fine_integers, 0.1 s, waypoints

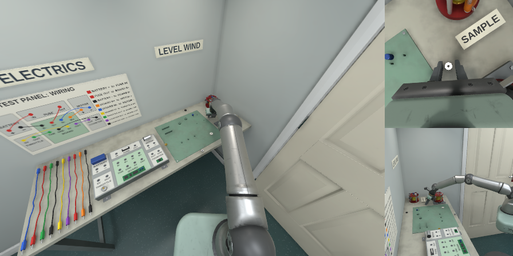R 859 27 12, 47 5 -88, 11 -99 0, 30. Head 2 45. Camera 14 153 719, 70 3 -71, 4 -100 0
85865,2728,1169,-30170,-1688,-7572,2954,386,7921

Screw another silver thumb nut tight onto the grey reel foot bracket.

85866,2724,1169,-30171,-1688,-7569,0,328,7892
